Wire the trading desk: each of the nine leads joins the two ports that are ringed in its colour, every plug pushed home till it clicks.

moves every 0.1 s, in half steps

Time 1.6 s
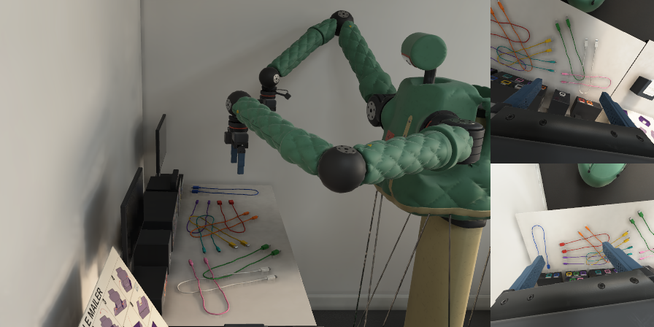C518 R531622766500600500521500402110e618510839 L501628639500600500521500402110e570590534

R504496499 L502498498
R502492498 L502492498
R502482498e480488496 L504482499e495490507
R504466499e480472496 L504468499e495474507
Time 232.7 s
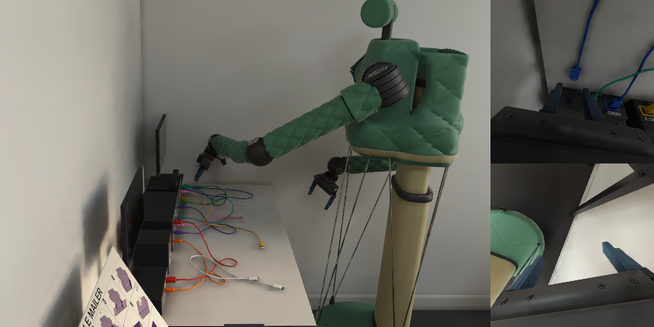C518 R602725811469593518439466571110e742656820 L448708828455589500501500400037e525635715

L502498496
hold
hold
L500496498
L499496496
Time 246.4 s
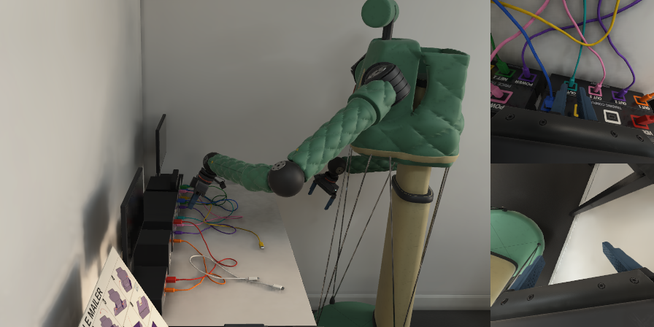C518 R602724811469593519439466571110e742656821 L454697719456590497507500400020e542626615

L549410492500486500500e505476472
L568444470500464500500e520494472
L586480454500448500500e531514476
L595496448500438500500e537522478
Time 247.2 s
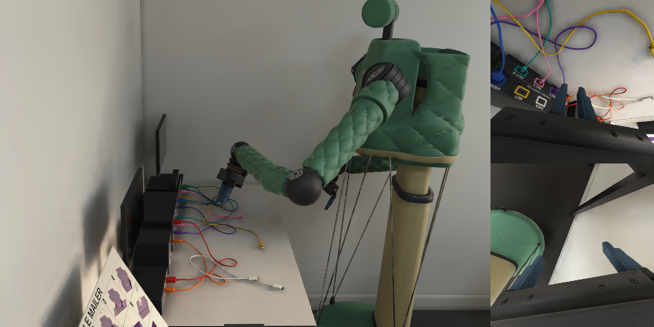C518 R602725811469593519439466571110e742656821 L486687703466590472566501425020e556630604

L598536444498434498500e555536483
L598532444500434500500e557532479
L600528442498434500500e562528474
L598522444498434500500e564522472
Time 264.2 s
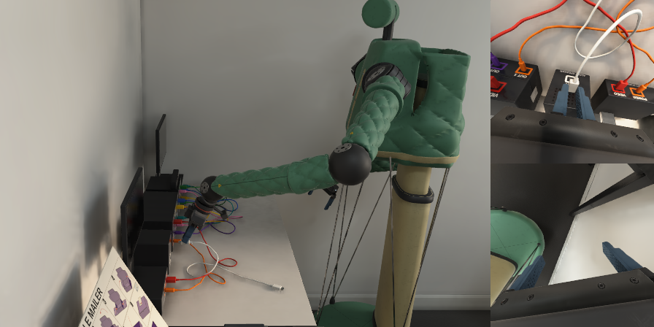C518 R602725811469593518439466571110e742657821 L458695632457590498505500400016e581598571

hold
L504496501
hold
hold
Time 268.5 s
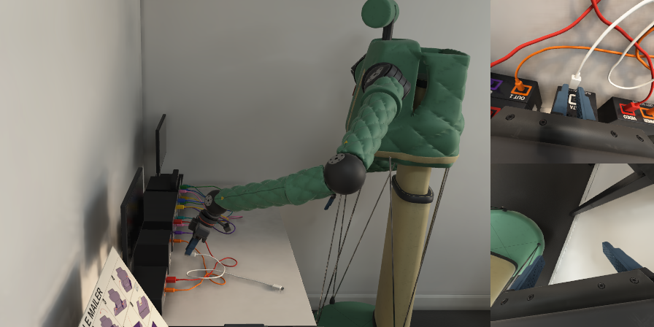C518 R602725811469593519439466571110e742656821 L463709639454589498505500400016e581606574

L603492576500500512500
L599496575498500512500e530506490
L585512563499500510500
L564526548499500506500
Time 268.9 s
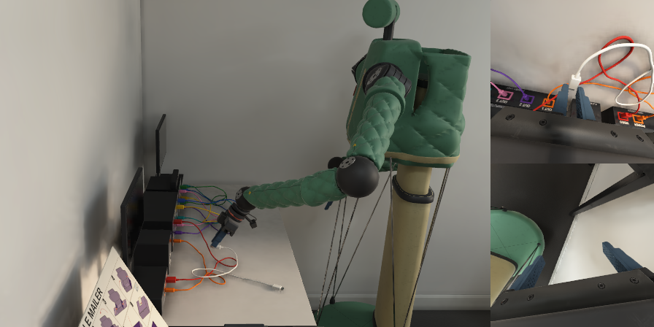C518 R602725811469593519439466571110e742657821 L484709654446584497506500400016e588608571

L539542529499500504500
L515544510
L502528502
L502506502
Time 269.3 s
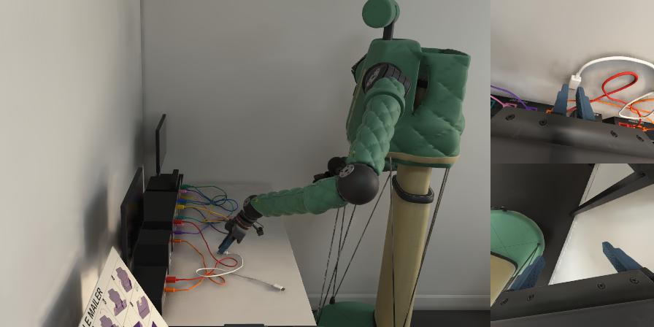C518 R602725811469593519439466571110e742657821 L488717658444583497505500400016e589613573

hold
hold
L502498500500500500515
hold
hold
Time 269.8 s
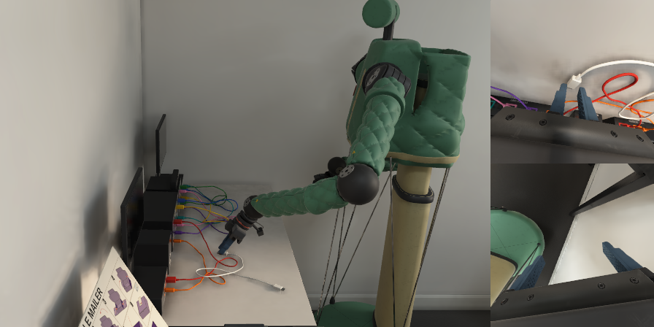C518 R602725811469593519439466571110e742657821 L489717658444583497505500400030e589613573

hold
L504494502
L512476503
L518456502
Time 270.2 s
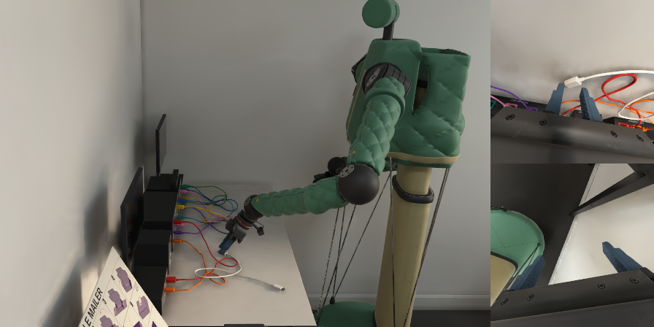C518 R602725811469593519439466571110e742657821 L490716658444583497505500400031e589612573

L514436502
L506420501
L496410501e500452482
L490410501
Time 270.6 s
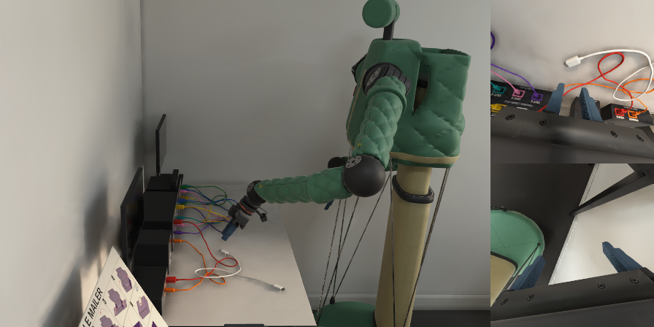C518 R602725811469593519439465571110e742657821 L491700658444583497505500400031e591604569

L488424502502500498500
L492438501
L498466500500500500500
L500484502
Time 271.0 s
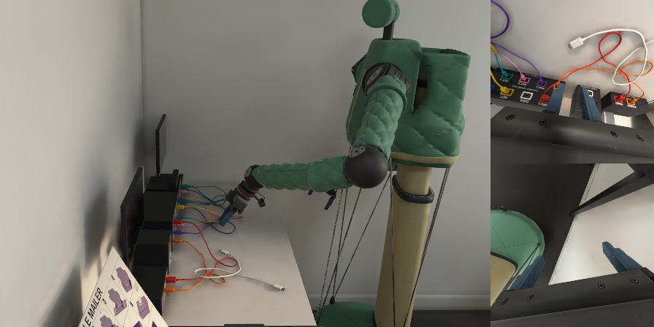C518 R602725811469593519439466571110e742657821 L489688658445583497506501400031e591598567

L502496502
hold
L504498502500502500503
L503494504500516498500
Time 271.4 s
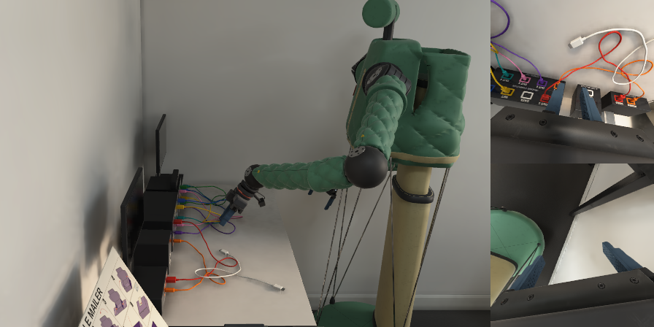C518 R602725811469593519439466571110e742657821 L489688658445583498505501400031e591598567

L507492505499534496500
L511490505497550492500
L513490508497560490500
L513490508497566490500
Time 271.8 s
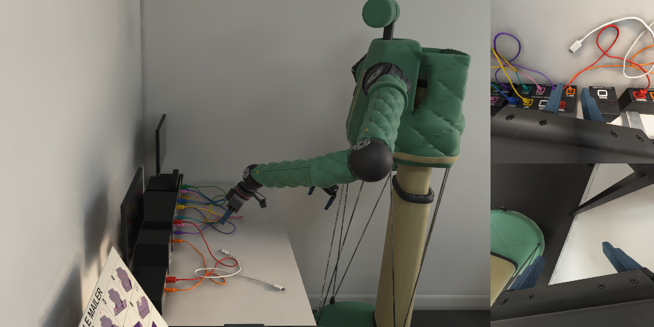C518 R602725811469593519439466571110e742657821 L490686659452586514472500404034e593591564

L513494508497566492500
L511518507495556493500
L509544505495544495500
L508568503497526496500
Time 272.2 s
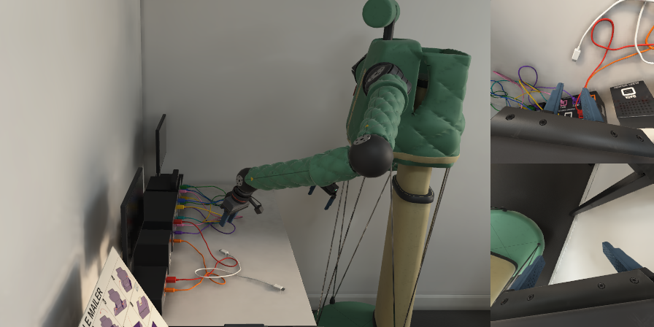C518 R602725811469593519439466571110e742657821 L493691660466589529435500424034e592590564

L504576502e480530514
L504572502500502500500e482530514
L502558502e486526512
L504532501
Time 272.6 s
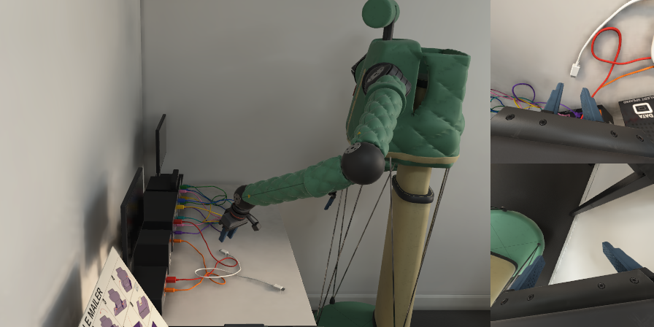C518 R602725811469593519439466571110e742657821 L493707660468590530432500427034e589596567

hold
hold
hold
L500518502
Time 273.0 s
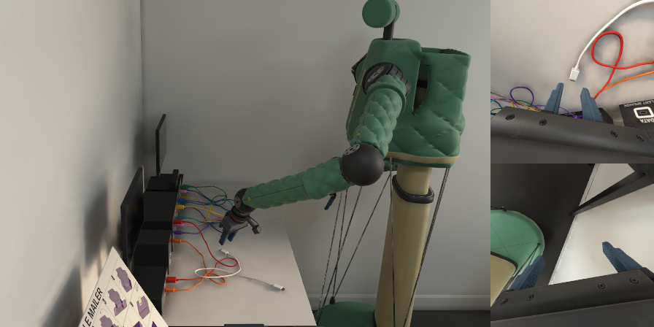C518 R602725811469593519439466571110e742656821 L493708660468590530432500427034e588596567

L500540502
L502548502
L502544500
L502524502
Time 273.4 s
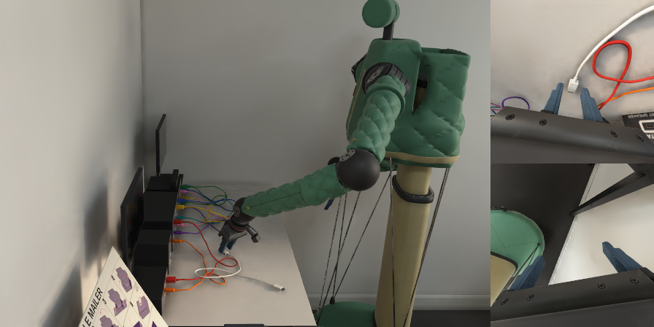C518 R602725811469593519439466571110e742657821 L493718660468590530432500427034e587602570

L502504502500502500500
hold
hold
L502498502500500500466
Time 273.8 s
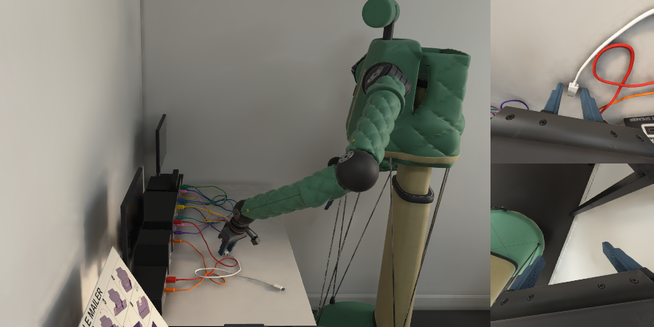C518 R602725811469593519439466571110e742656821 L493719660468590530431500427034e586602570

hold
hold
hold
L502490500
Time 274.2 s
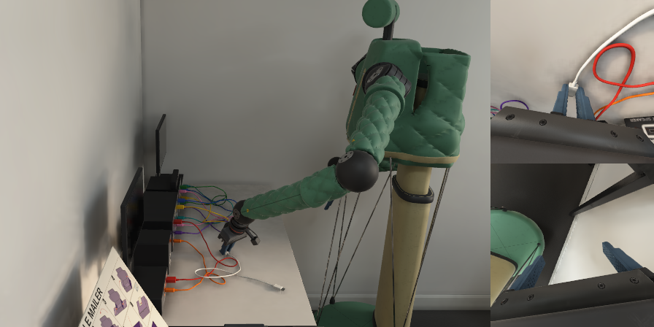C518 R602725811469593519439466571110e742657821 L493719660468590531431500427016e586602570

L502466500
L502440502
L502420502
L504410502
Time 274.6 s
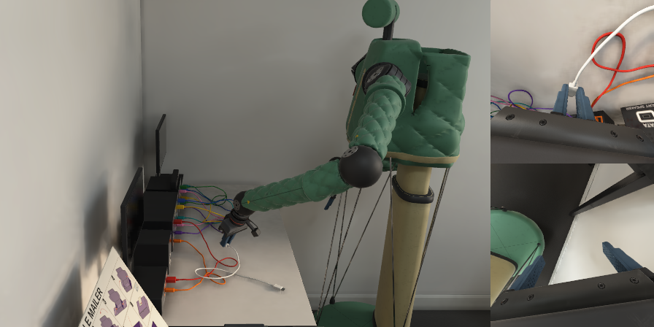C518 R602725811469593519439466571110e742656821 L493709660468590530431500427016e588597567

L500402500500498500500
L493404493500492500500
L463424471500474500500
L430446447498454500500
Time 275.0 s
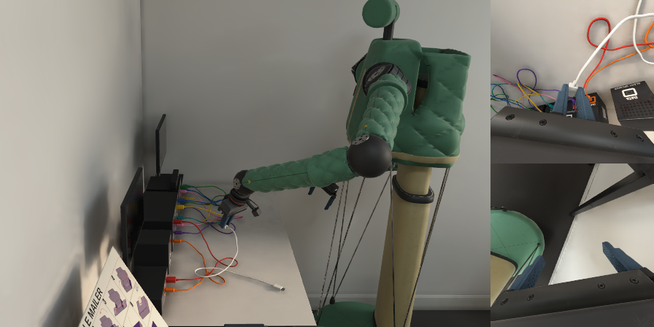C518 R602725811469593519439466571110e742657821 L489690657465590527438500422016e592589564

L410470430500440500500
L405490425500434500500e470514514
L403514423498432502500
L414532431498440502500
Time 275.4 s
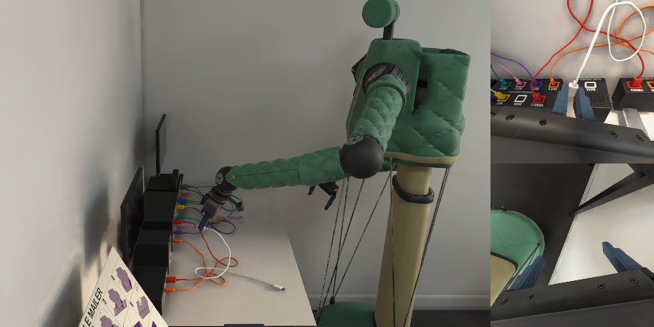C518 R602725811469593519439466571110e742657821 L469688641458590509480500402016e586592567

L432536445498450502500
L454530462498466500500
L478516481500482500500
hold
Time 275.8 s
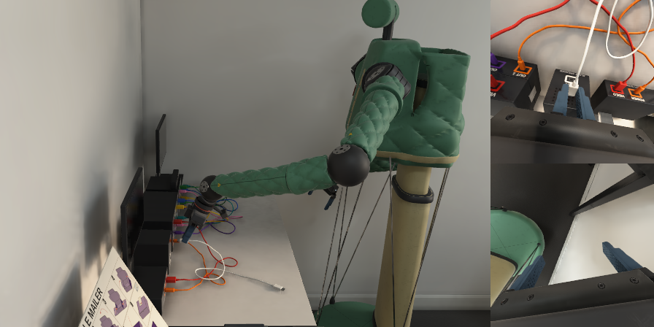C518 R602725811469593519439466571110e742656821 L458694632457590497506500400016e580599571

hold
hold
hold
hold
